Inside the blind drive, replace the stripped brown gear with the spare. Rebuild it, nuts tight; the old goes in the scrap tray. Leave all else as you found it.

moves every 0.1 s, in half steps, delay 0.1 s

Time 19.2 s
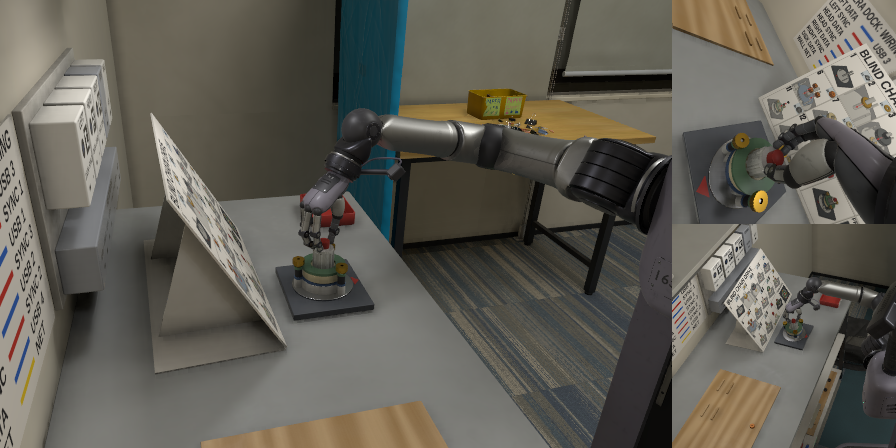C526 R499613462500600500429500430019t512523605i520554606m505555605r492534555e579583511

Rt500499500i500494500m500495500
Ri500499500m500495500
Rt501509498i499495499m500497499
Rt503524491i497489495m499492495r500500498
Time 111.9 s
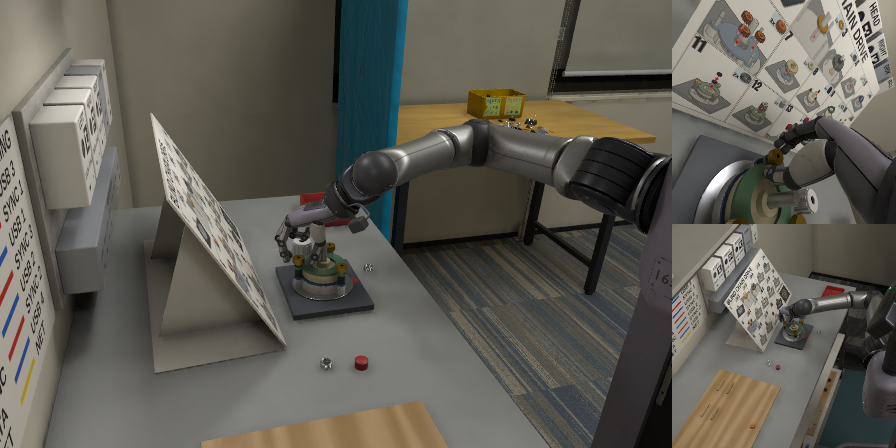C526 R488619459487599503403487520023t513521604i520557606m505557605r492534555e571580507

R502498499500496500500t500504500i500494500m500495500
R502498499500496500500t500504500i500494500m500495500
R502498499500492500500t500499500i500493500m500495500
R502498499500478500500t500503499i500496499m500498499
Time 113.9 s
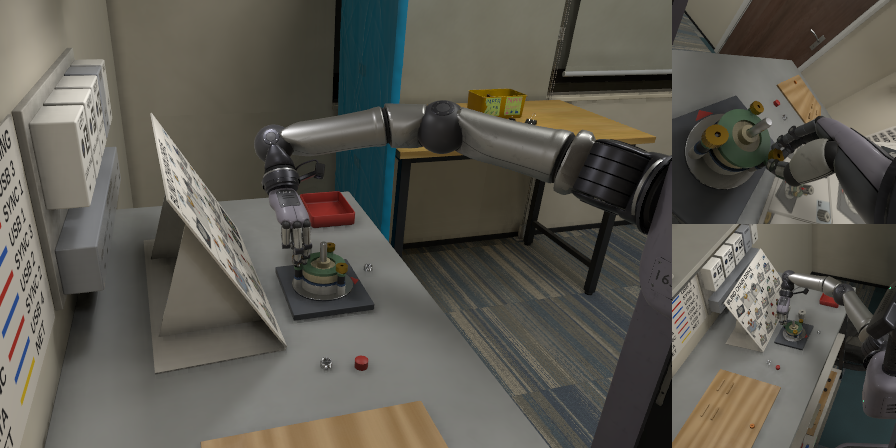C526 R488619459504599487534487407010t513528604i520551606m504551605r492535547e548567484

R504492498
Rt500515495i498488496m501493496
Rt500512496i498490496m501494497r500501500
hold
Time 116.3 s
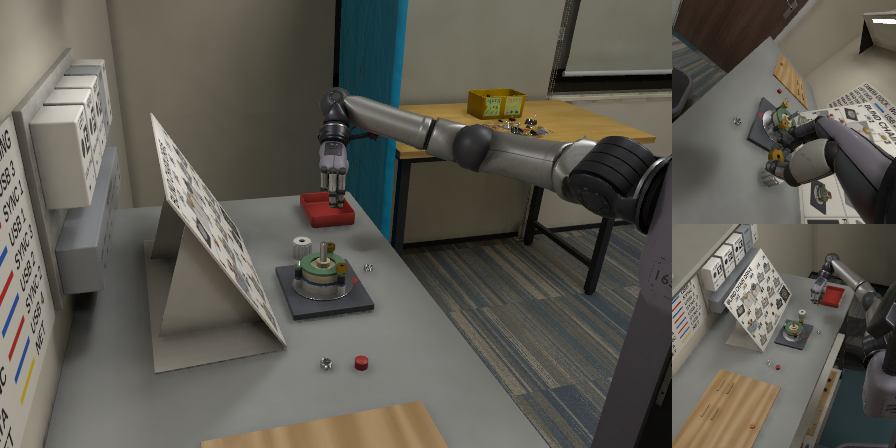C526 R505613504499599486493486401010t513527604i520550605m505550605r492537547e571583507

R506594508502516499500t502513496i498491497m500494498
R502582499502512499500
R501564497501510502500t502516495i498490496m500493497
R501546497t502518494i498489496
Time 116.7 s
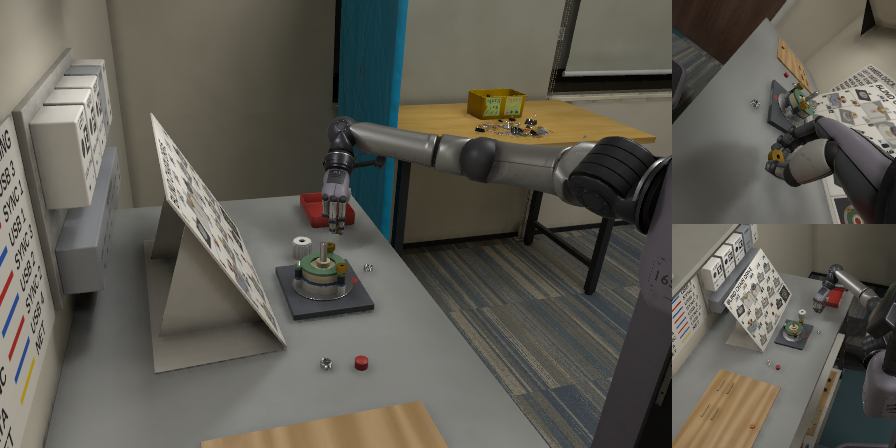C526 R506629506498599487483487402011t513527604i520550606m505550605r492537547e575590508

R502532499t502516495i498490497
R502520499t501514495i498491497m500495497
hold
hold
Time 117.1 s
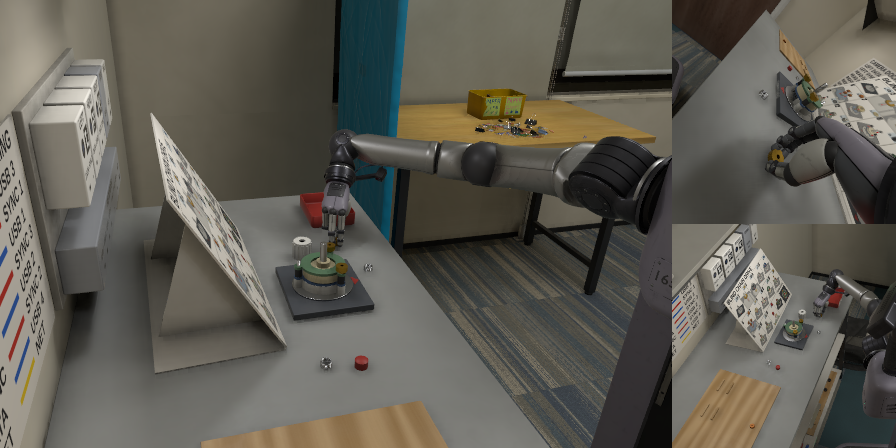C526 R506634506497599487482487403011t513527604i520550606m505550605r492537547e577592508

Rt502515495m500494498
Rt502514496
Rt501510497i499493498m500496499
Rt500503499i500498499m500498499
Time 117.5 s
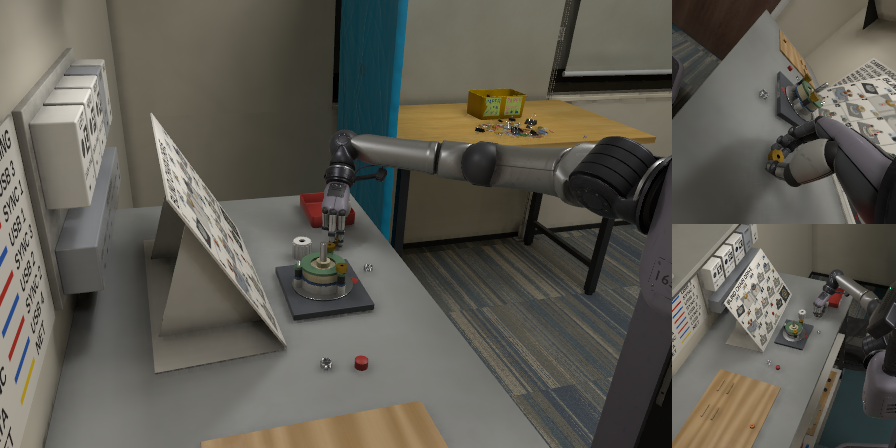C526 R506634506497599487482487403011t513527604i520550606m505551605r492537547e577592508

R501500497500498500500t500499500i500501500m500501500
Rt500498500i499502500m500502499
R501500497500500500500t500496500i499503500m500503499
Rt500495500i499504500m500504500
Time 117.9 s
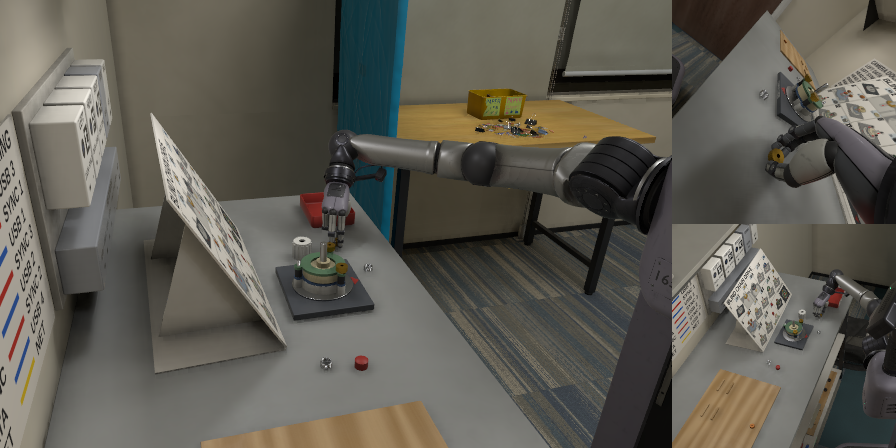C526 R506634506497599487482487402014t513526604i520552606m505553605r492537547e576592508

R502498499500500500500t500490500i500510499m500509500r500499504
R502488499t500489501i500508500m500507501r500497505
R500474500500502500500t500490501m500504501r500498505
R501456497500504500500t500496501i500501500r500499505
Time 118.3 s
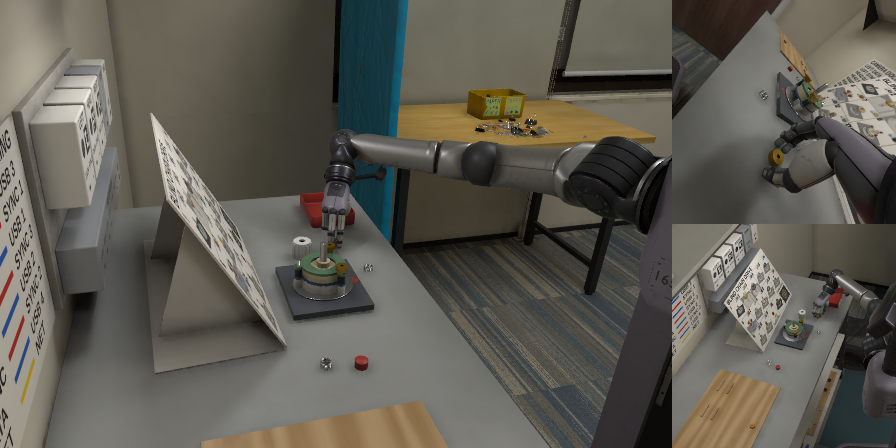C526 R506634506497599487482487402032t513517604i520561606m505561605r492534551e576591508

R501440497500512500500t500502500
R502422495500532500500r500500503e528514511
R501406493500556500500t500503500e547528512
R501402484500578500500
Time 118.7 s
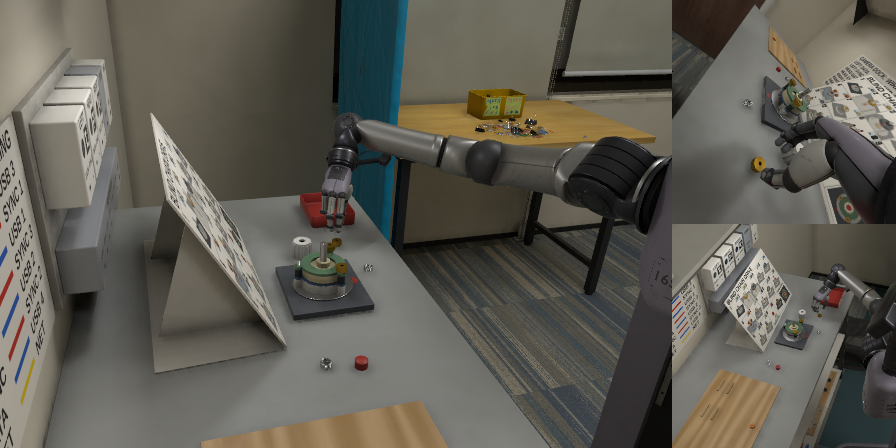C526 R506623506496599488471487405032t513517605i520561606m505561606r492534555e579591509

R501408470500590500500
R500432460500598500500
R498454452498600501500e559530506
R495474446498600501500e551524503
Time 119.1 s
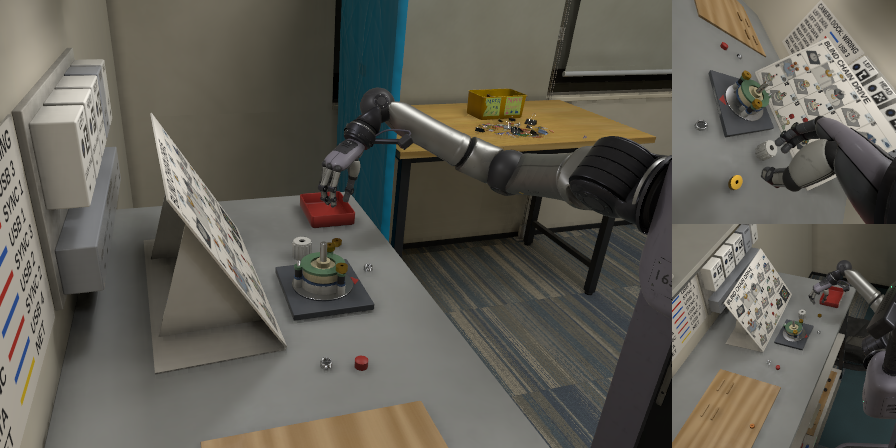C526 R505609502491599492427488433031t513518605i520561606m505561606r492534555e590597512

R493484438498598501500e533512503
R492492432498598501500e515498503
R492496428498600501500e488484504
R492498428499600503500e462470501
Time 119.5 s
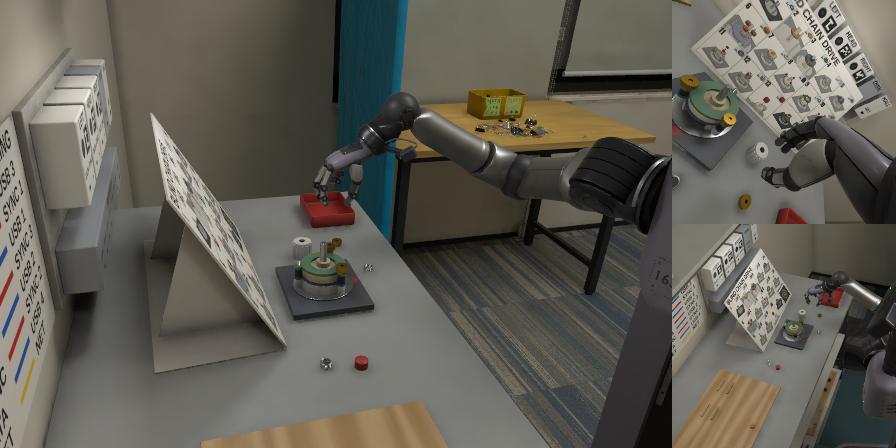C526 R504607492488599499402488485031t513518605i520561606m505561606r492534555e596599512

R492498428499600503500e434454498
R492498428499600503500e407438489
R492500432501598502500
R492506444501590502500
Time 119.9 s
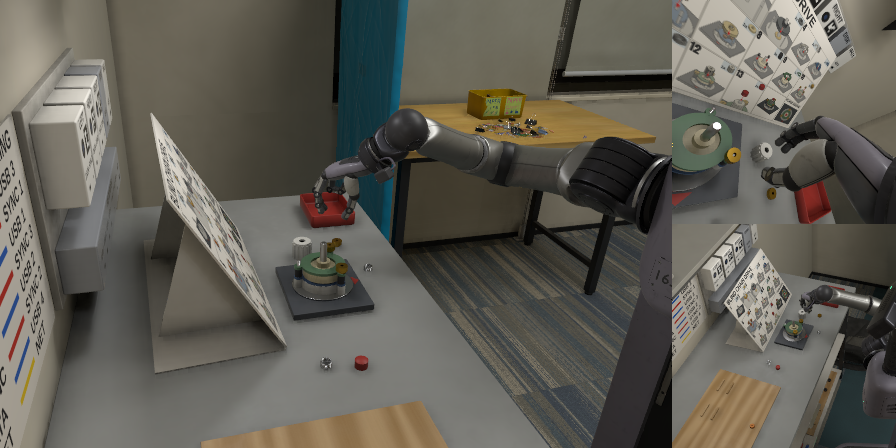C526 R503607480489599505411488543031t513518605i520561606m505561606r492534555e587593512

R494514458501578502500
R496520475501558502500
R500520487500542500500
R501514493
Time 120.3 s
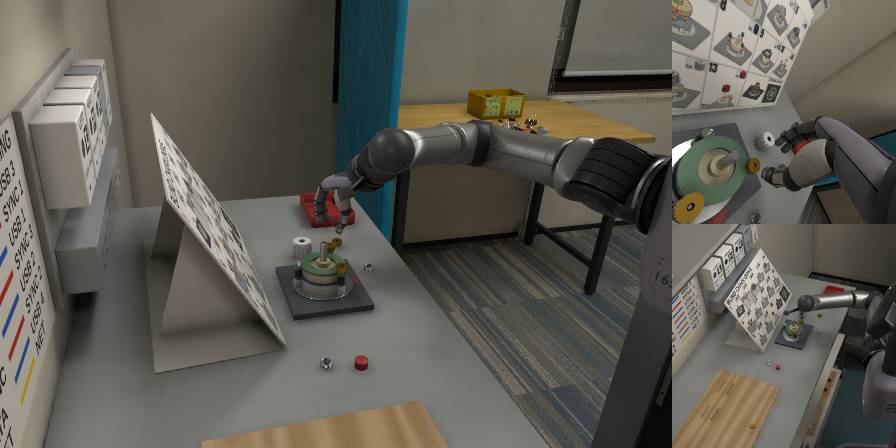C526 R502609473492599511437487577031t513518605i520561606m505561606r492534555e571581507

R501506497500510500500
hold
R502500499
hold
R501502497t500501500i500499500m500499500
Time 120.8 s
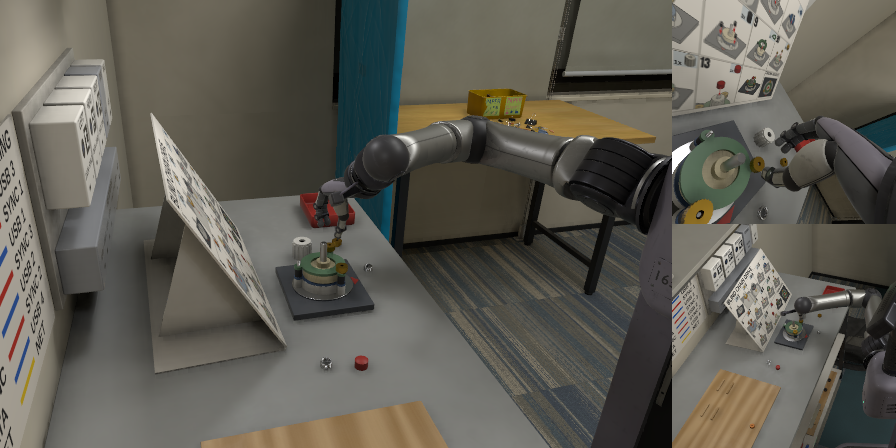C526 R502611473493599511443487581031t513518605i520561606m505561606r492534555e568579506

R501514497t500507499i500496499m500496499r500500499
R501528497t500501500i500499500m500499500r500499500
R501536497498500501500t500509498i500495499m500496499r500500499
R501534497t500499500i500501500m501500500r500500501
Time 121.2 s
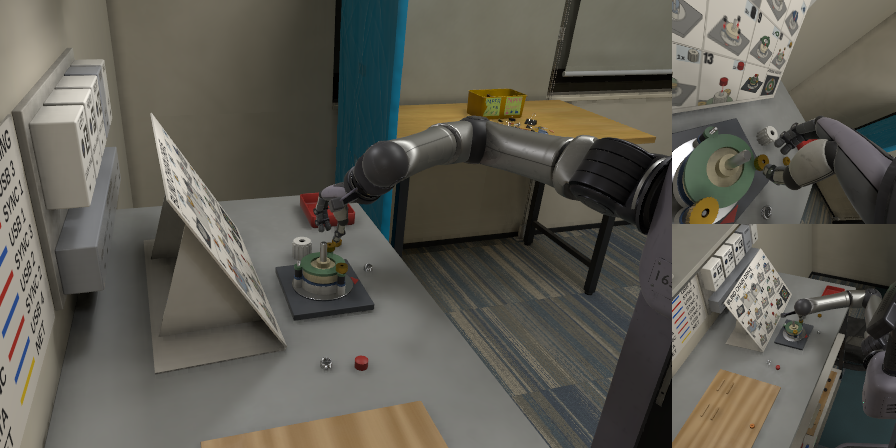C526 R502614473493599511443487581025t513521604i520559605m505559605r492534555e568579506

R501530497t500498500
R502524499i500502501
R500514500m500501500
hold
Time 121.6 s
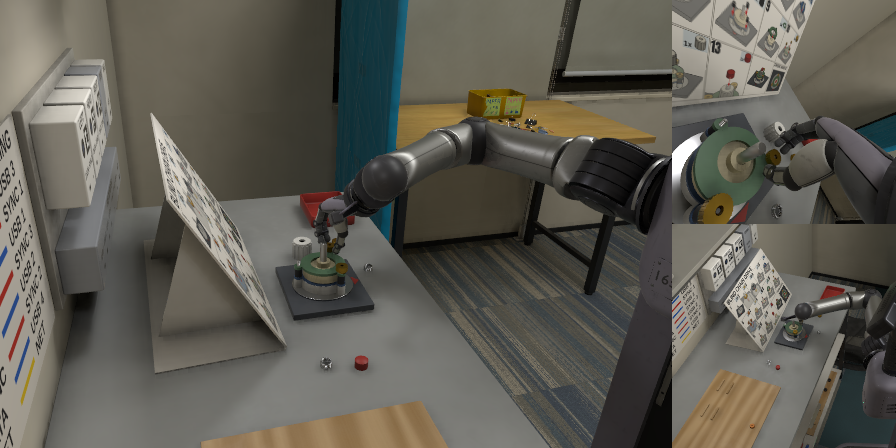C526 R502619472492599510443487581026t513520604i520559606m506558605r492534556e569579506

hold
R501500497
hold
Rt500504500i500494499m500496500
Ri500493499
R501500497502498499500t500504500m500495500
Rt500504500i500496500m500495500
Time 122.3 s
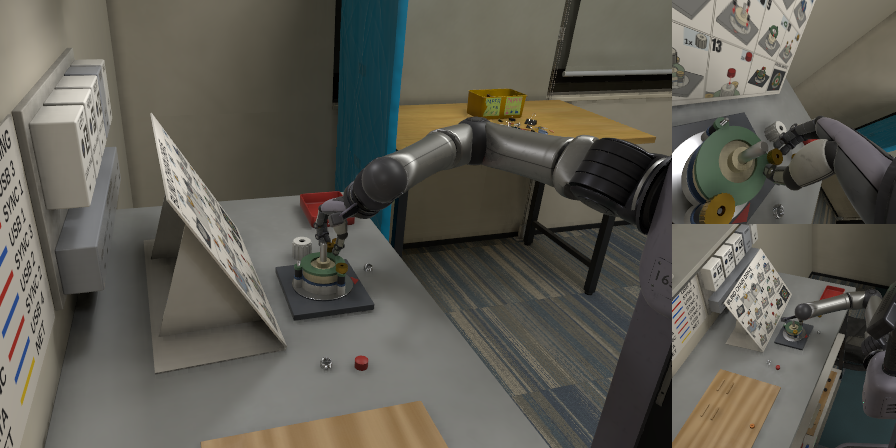C526 R502620472492599510443487581021t513522604i520555605m506556605r492534556e569579506

R502498499500496500500i500501500m500495500
R502498499500496500500t500503500m500495500
R502498499500492500500m500501500
R502498499500478500500t500506498i499495499m499497498r500500499
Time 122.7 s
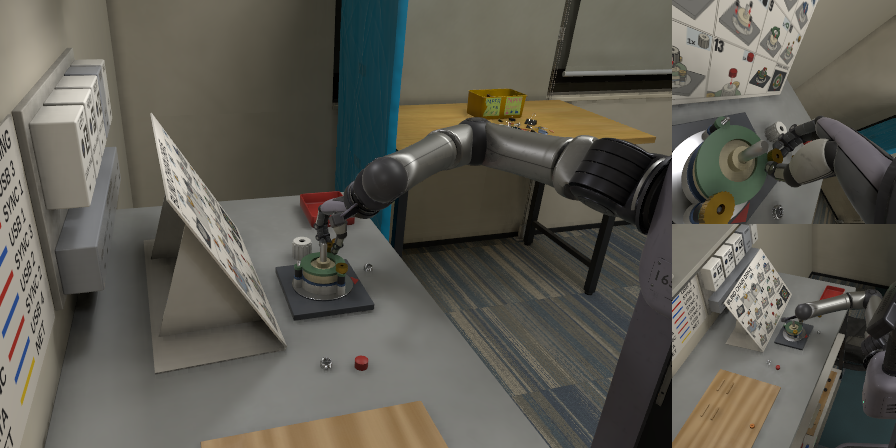C526 R502620472492599510441487580015t513525604i520554605m506552606r492534556e569580506

R502500499500456500500t501512496i499492498m499493497r500500497
R502500499500428500500t500508498i499494499m499494498
R503498501500404500500t500509497i500495499
R503498501500390500500t500511496i499494498m500494497r500500498
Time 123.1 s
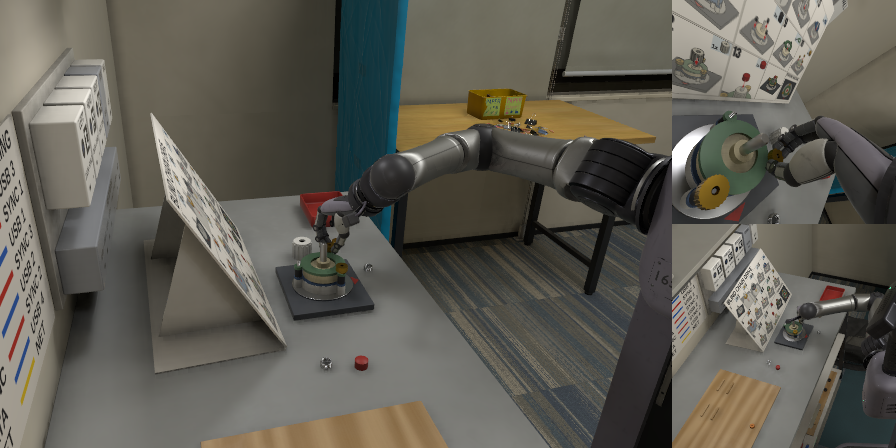C526 R502620472491599508425488565012t514527604i520552605m505551605r492534553e576584509

R501498502501384502500t500513496i499493498m500493497r500500498
R501498502501382502500t500514495i499492497m500492496r500500498
R501498502499382503500t500516494i499491497m500491496r500500498
R500498500498382501500t500517494i498490497r500500498e521508503
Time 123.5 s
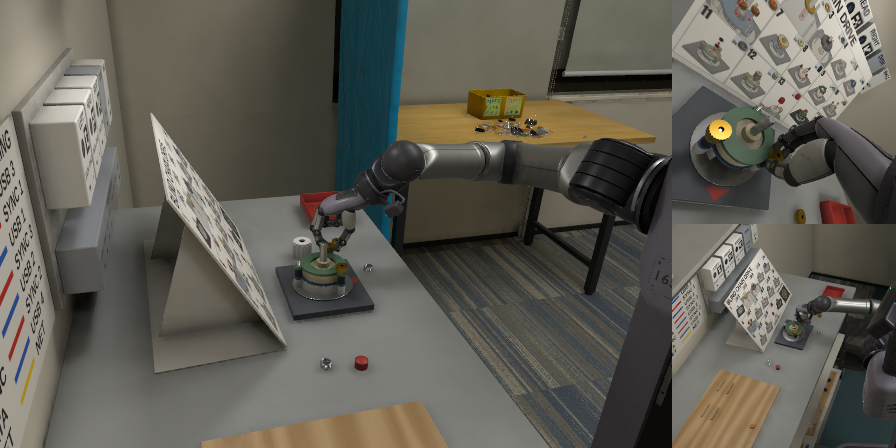C526 R502620473489599501401489504011t514528604i520552605m504551605r492534551e592592514

R498498501498382501500r500500498
R497498499499382503500t500516494r500501498
R497498499499382503500e439490486
R499498498499380503500
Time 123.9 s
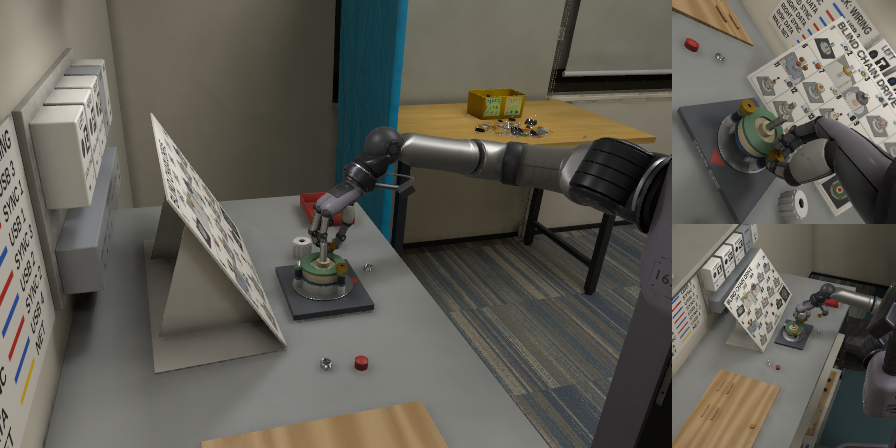C526 R502620473491599492421488439010t514528604i519552605m504551605r492534549e592593514

R499498498498380501500
R498498496500380500500r500501499
R498498496500382500500
R498498496501382502500
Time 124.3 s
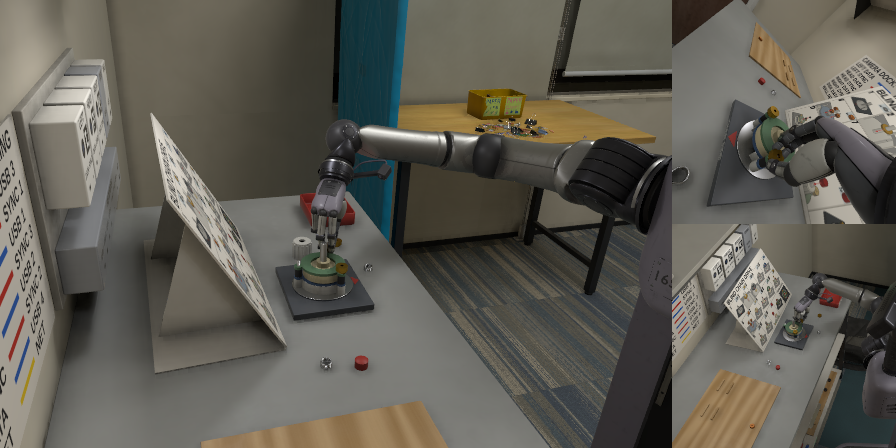C526 R502620473498599487480487403010t513528604i519551605m504551605r492535548e577587510

R498498496499386503500
R498498496500398500500
R500498496500416500500t499517493
R500498496500446500500t499515495i499492497m501492497
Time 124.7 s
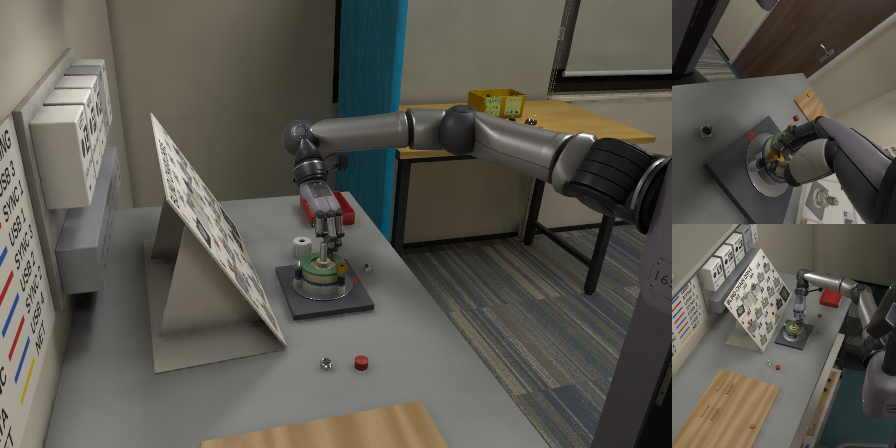C526 R501620473506599489545487412011t513528604i519551605m504551605r492536547e558571497

Rt499517493i499491496
hold
hold
Rt500514495i499493498m499493497
